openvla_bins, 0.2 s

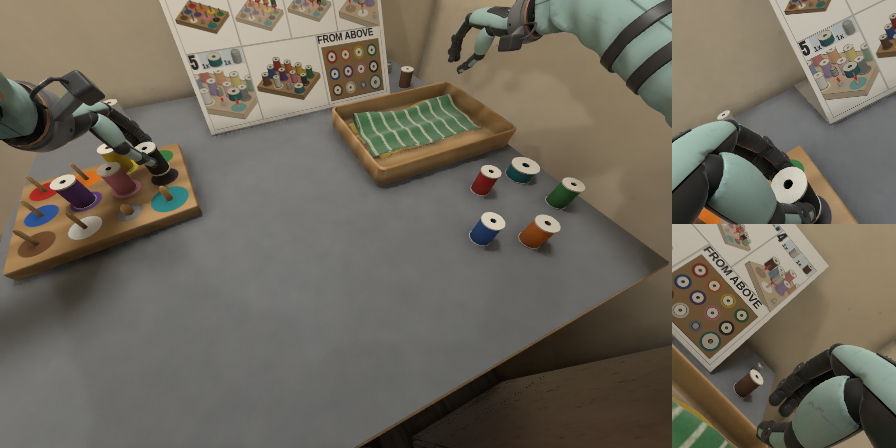R 235 -312 493, -14 28 95, -38 -90 21, 14, tips 13 26 104, 17 53 105, 4 53 105. L -282 -106 385, 31 39 87, 48 73 -50, 24, tips 13 -20 104, 18 -57 105, 3 -57 105. Base. Head 0 28. Camera 315, 0 -60 -80

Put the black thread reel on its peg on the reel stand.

128 128 128 128 128 128 45 128 128 128 128 128 128 128 128 128 128 130 131 128 128 128 27 128 128 128 128 128 128 128 128 128 128 128 128 128 128
